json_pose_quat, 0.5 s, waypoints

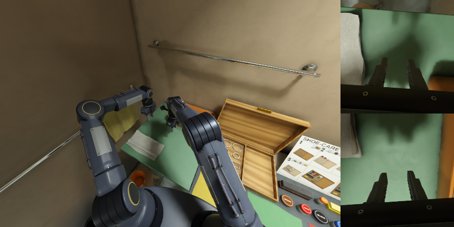R 515 123 117, 0 0 -100, 97 -26 0, 34. L 571 315 116, 0 0 -100, 96 -26 0, 34. Base. Head 15 45. Camera 52 23 736, 68 18 -71, 26 -97 0
{"right": {"position": [0.515, 0.123, 0.117], "rotation": [0.000, -0.794, -0.608, 0.000], "gripper": 0.034}, "left": {"position": [0.571, 0.315, 0.116], "rotation": [0.002, -0.795, -0.606, 0.000], "gripper": 0.034}, "base": [0.000, 0.000, 0.000], "head": [0.260, 0.786]}

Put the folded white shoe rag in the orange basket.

{"right": {"position": [0.473, 0.172, 0.086], "rotation": [0.009, -0.794, -0.608, 0.008]}, "left": {"position": [0.526, 0.364, 0.085], "rotation": [0.014, -0.795, -0.606, 0.009]}, "head": [0.263, 0.786]}
